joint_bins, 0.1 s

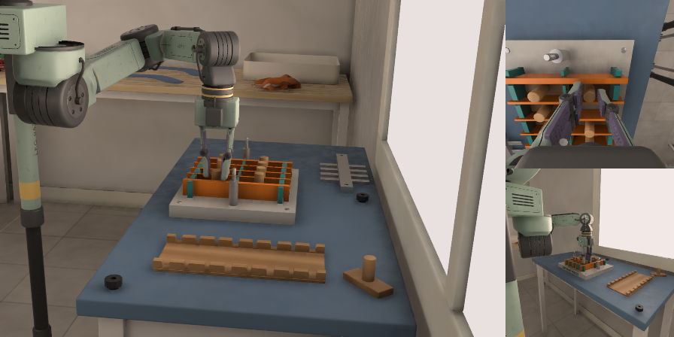R joints -80 99 74 135 -107 -94 33, 545 60 80, 0 1 -100, -100 0 0, 26. Torso joints 603. Base. Camera 728 -1208 468, -8 95 -29, 99 9 4

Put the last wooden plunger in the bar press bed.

128 128 128 128 128 128 128 67 128 128 128 128
